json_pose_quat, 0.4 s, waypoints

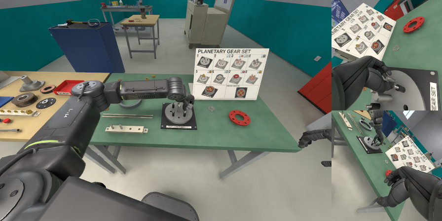R 353 -341 190, 0 0 -100, 82 58 0, 40, tips 13 13 105, 18 66 105, 3 65 105, -10 66 102, -23 68 92. L 553 22 66, 3 0 -100, -87 49 -2, 15, tips 13 -25 104, 20 -53 105, 6 -53 105, -8 -35 54, -18 -33 49. Base. Head 16 47. Camera 129 20 493, 65 18 -74, 27 -96 0
{"right": {"position": [0.353, -0.341, 0.190], "rotation": [0.002, 0.460, 0.888, -0.001], "gripper": 0.040, "thumb": [0.013, 0.013, 0.105], "index": [0.018, 0.066, 0.105], "middle": [0.003, 0.065, 0.105], "ring": [-0.010, 0.066, 0.102], "little": [-0.023, 0.068, 0.092]}, "left": {"position": [0.553, 0.022, 0.066], "rotation": [0.010, -0.504, 0.864, -0.007], "gripper": 0.015, "thumb": [0.013, -0.025, 0.104], "index": [0.020, -0.053, 0.105], "middle": [0.006, -0.053, 0.105], "ring": [-0.008, -0.035, 0.054], "little": [-0.018, -0.033, 0.049]}, "base": [0.000, 0.000, 0.000], "head": [0.273, 0.827]}

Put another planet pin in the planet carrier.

{"right": {"position": [0.353, -0.341, 0.191], "rotation": [0.009, 0.458, 0.889, -0.002], "thumb": [0.013, 0.012, 0.105], "index": [0.018, 0.066, 0.106], "little": [-0.023, 0.067, 0.092]}, "left": {"position": [0.552, 0.023, 0.097], "gripper": 0.016, "thumb": [0.013, -0.024, 0.105], "index": [0.020, -0.054, 0.105], "ring": [-0.008, -0.034, 0.055], "little": [-0.017, -0.032, 0.050]}}
